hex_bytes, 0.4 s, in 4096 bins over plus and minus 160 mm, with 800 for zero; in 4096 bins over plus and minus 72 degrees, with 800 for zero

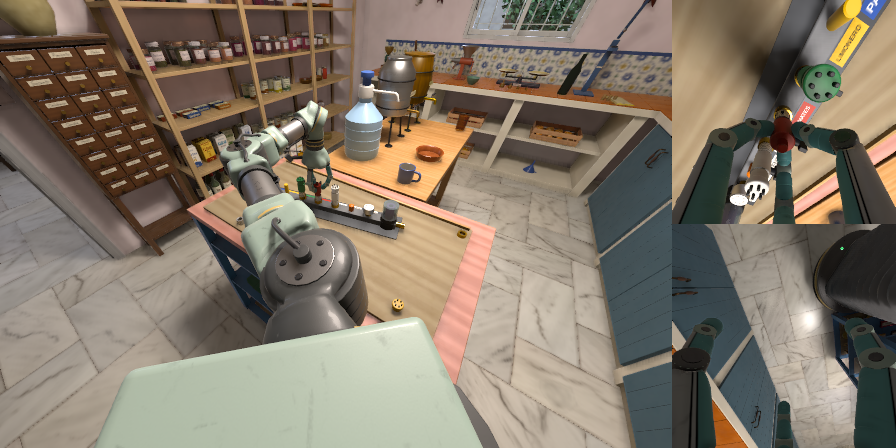R 435 309 -392, 0 100 0, -18 0 98, 142, tips 0 -82 147, 71 41 147, -71 41 147. L -69 462 701, -1 100 0, -57 0 82, 23, tips 0 18 146, 18 -10 146, -16 -9 146. Base. Head 80 43. Camera 577, 0 68 73, 100 0 0

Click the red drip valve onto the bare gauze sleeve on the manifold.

8008008008008008000008008008008008008008008008008047F3825800800800F1A800800800800800800800800800800800800800800
